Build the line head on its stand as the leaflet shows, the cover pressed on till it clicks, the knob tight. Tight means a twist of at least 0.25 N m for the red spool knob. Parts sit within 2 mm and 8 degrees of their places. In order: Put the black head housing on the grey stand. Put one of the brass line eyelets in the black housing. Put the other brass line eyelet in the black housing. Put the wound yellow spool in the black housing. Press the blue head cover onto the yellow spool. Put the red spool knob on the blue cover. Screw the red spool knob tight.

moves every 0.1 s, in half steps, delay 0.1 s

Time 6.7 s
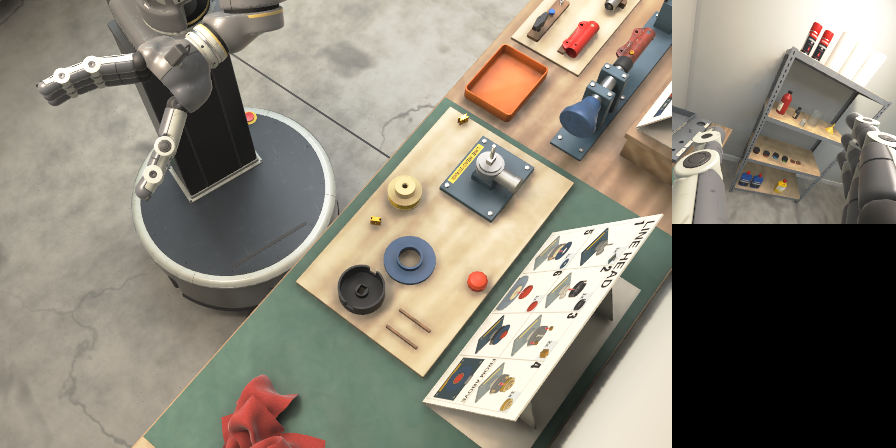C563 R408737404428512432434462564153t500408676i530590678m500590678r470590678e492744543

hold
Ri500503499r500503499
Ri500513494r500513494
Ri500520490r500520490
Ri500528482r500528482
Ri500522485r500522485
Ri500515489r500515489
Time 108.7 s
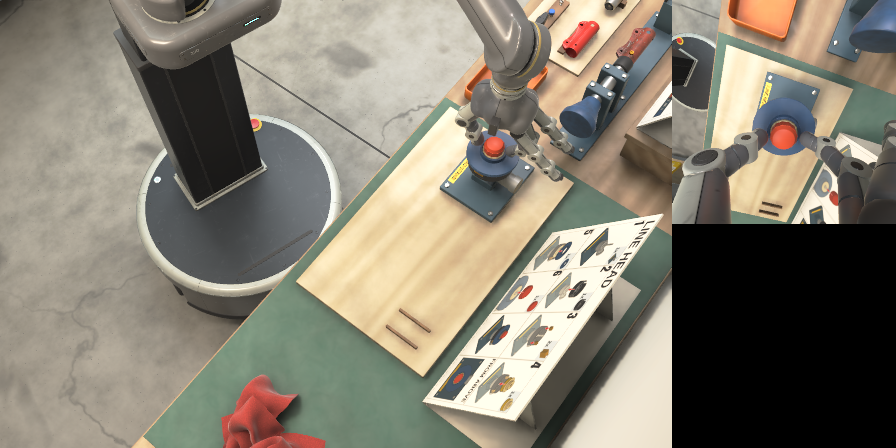C563 R557829454500600501595500469043t500466676i530624657m500532678r470623659e499734530

R500498500500394498500m500495500
R498500500500402500500t500504500m500495500e484470476
R500498500500440500500t500504500m500495500
Rt500504501m500499500
Rt500503499m500494498
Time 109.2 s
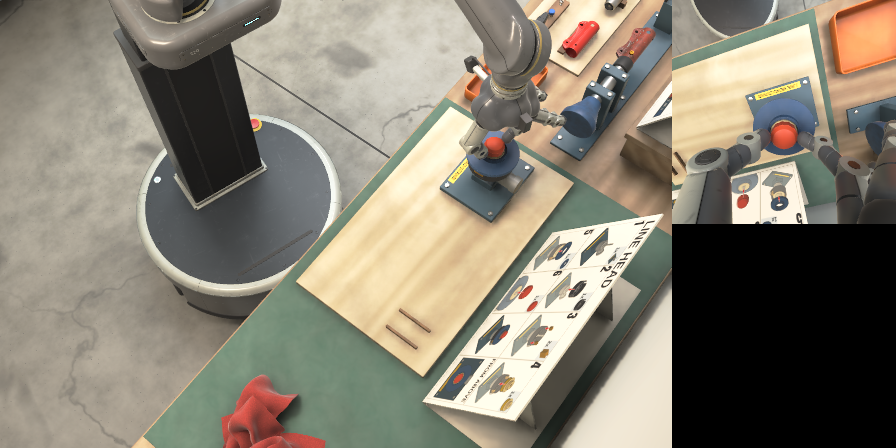C563 R557829454500600501584500554035t500470676i530624657m500528678r470622659e495726523

Rt500511496i500495504m500481493r500499500
R500502500500508500500t500519493i500493506m500469487r500496503
R500500500500546500500t500522491i500493506m500466485r500493506
R498500500500586500500t500522492i500492506m500466486r500494505e515528526
R498500500500602500500i500492506r500495503
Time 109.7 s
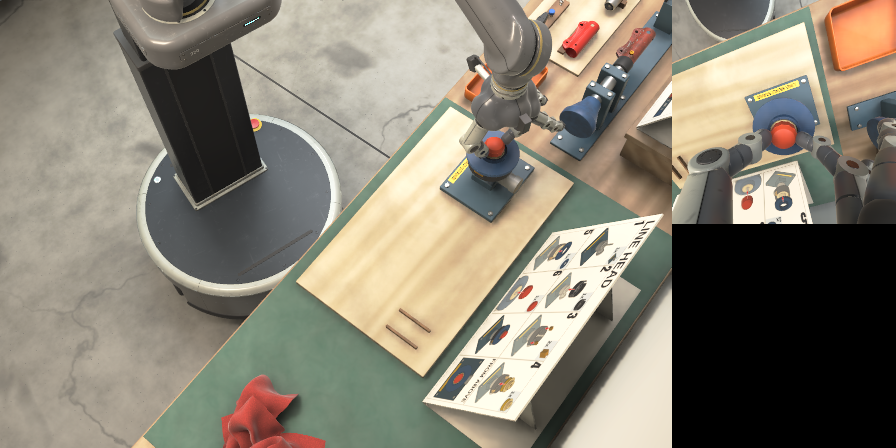C563 R557829454500600500592500540030t500472675i530619662m500525677r470615665e496727524

R500500500500604500500i500492506r500495503e517538528
R500500500500604500500i500492505r500497502
R500500500500604500500i500492505e517542526
R500500500500604500500i500492505
R500500500500602500500i500492505r500503498
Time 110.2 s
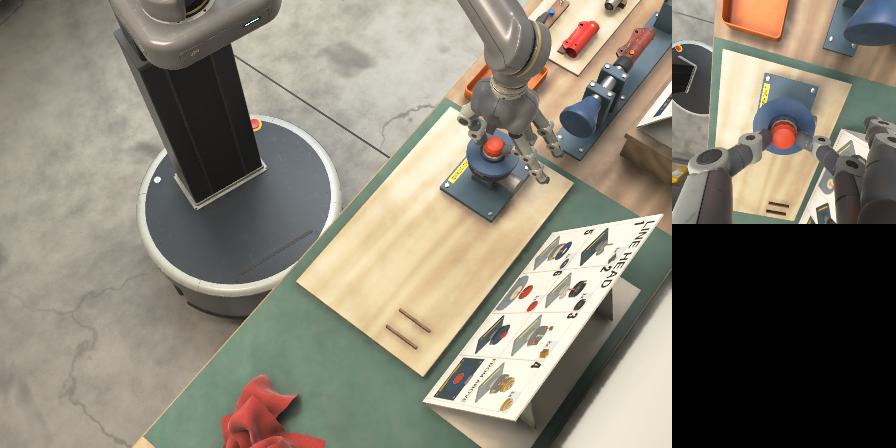C563 R557829454500600500583500444030t500472675i530607670m500525678r470605672e500738532

R500500500500602500500e513544518
R500500500500604500500
R500500500500604500500e511548516
R500500500500604500500
R502500498500602500500
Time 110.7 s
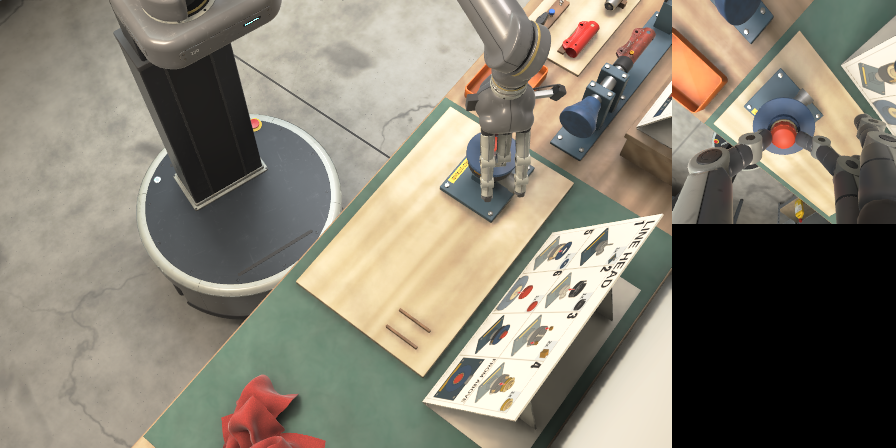C563 R556829454500600500497500400030t500472675i530599675m500525678r470605672e504750537

R502500498500602500500e509548505
R502500498500604500500
R502500498500600500500e505550505
R502500498500578500500
R502500498500558500500
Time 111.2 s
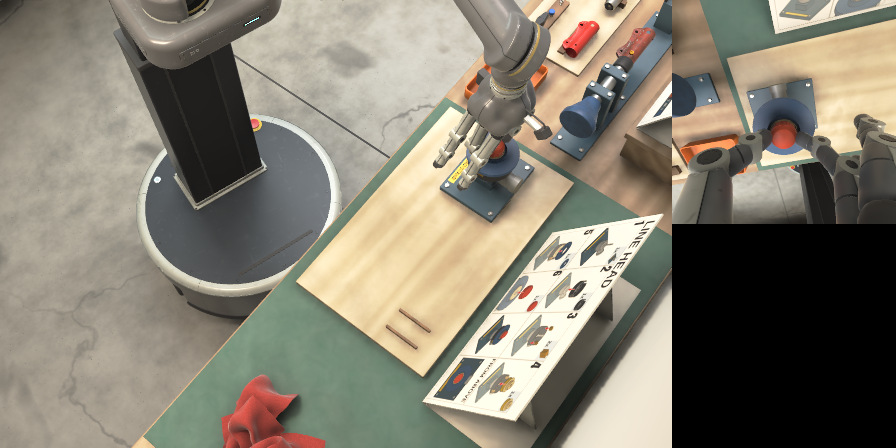C563 R556829454500600500414500449030t500472675i530599675m500525678r470605672e506763539

R502500498500550500500
R500500498500544500500
R500500498500532500500
R499500496500522500500
R500500500500500500500
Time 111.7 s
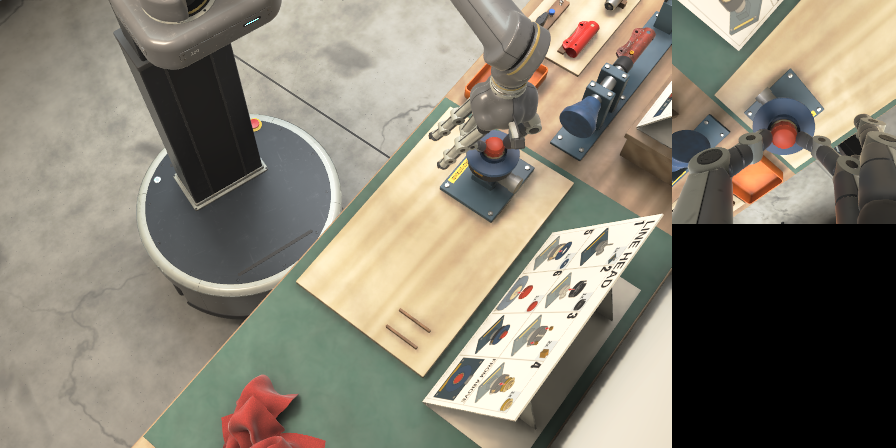C563 R557829454500600500400500493030t500473675i530599675m500525678r470605672e506769539

R500500500500490500500
hold
hold
hold
R500500498500510500500
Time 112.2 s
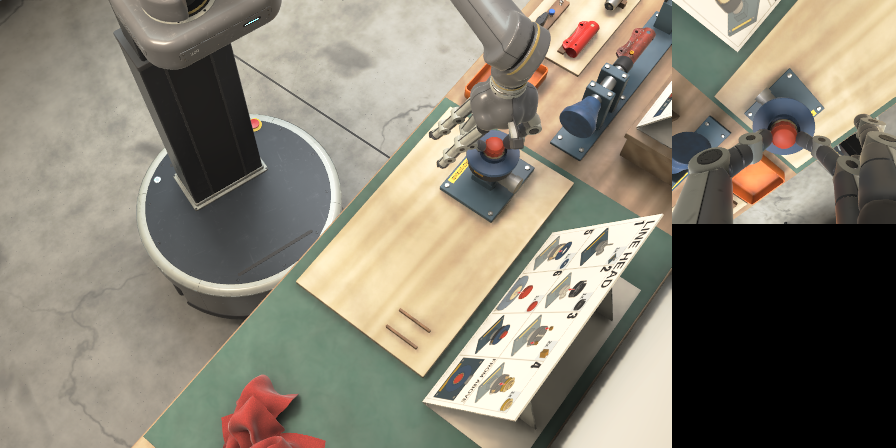C563 R557829454500600500400500492030t500473675i530599675m500525678r470605672e506768539

R500500498500522500500
R500500500500526500500
R500500500500526500500
R500500498500526500500
R500500498500526500500
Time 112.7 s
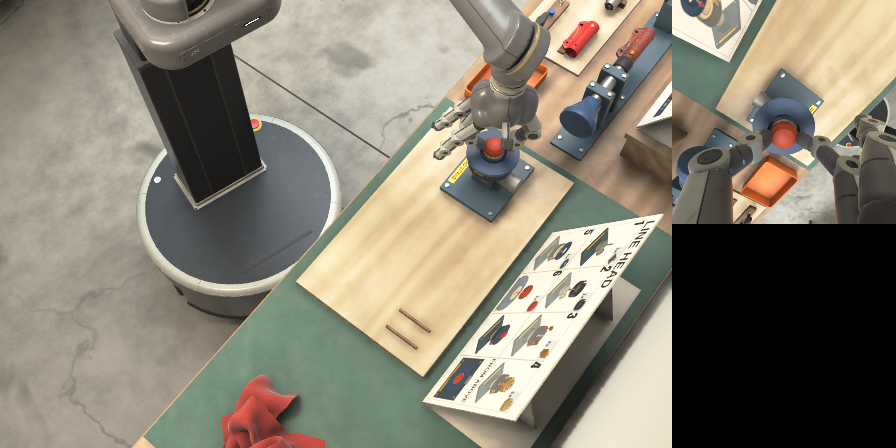C563 R557829454500600500401500513030t500473675i530599675m500525678r470605672e506770539

R500500500500526500500e500518500
R500500500500524500500
R500500498500518500500
R500500498500512500500
R500500500500510500500
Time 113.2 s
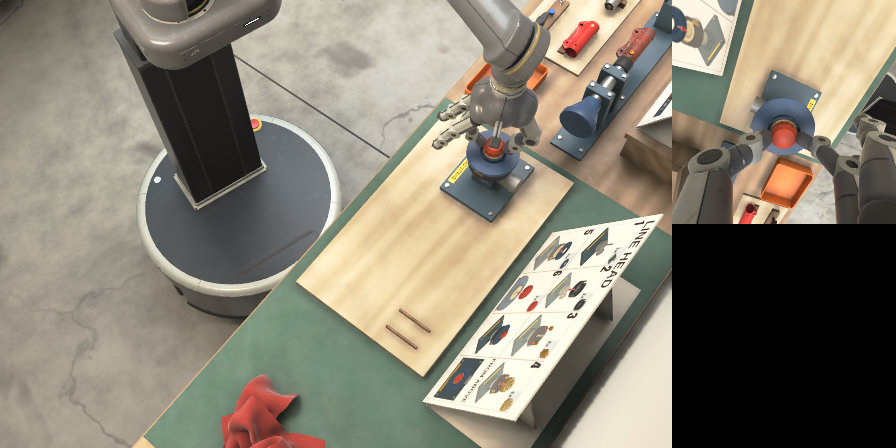C563 R557829454500600500406500533030t500473675i530599675m500525678r470605672e507774538

R500500500500500500500
hold
hold
hold
hold
R500500498500520500500
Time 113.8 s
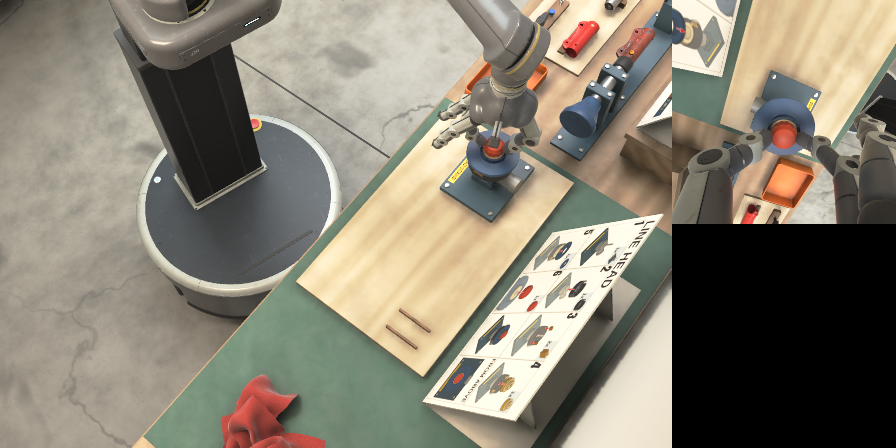C563 R557829454500600500406500533030t500473675i530599675m500525678r470605672e507774538

R500500498500538500500
R500500498500544500500
R500500500500546500500
R500500500500546500500
R500500500500544500500e501526492
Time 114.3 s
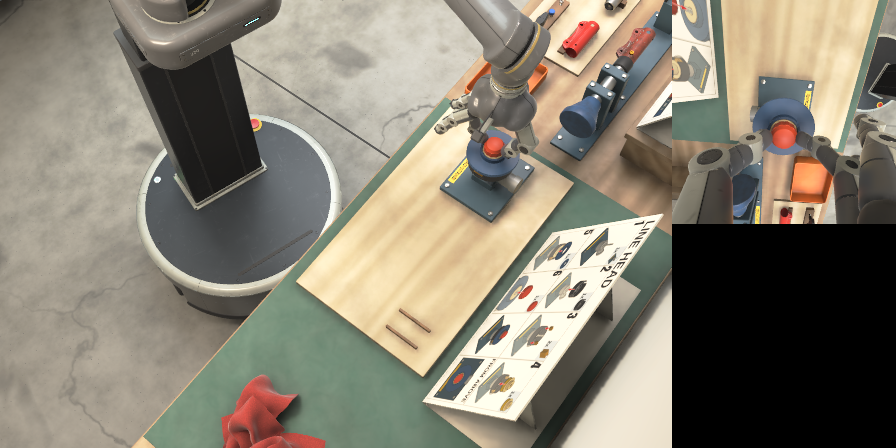C563 R557829454500600500423500564030t500473675i530599675m500525678r470605672e507777538

R500502500502534500500
R500504500502522500500
R500506500500518500500t500516494i500501499m500472489r500503498
R502508500500516502500t500511497i500502498m500480493r500504497
R502512498502516502500t500510497i500503498m500484494r500506496
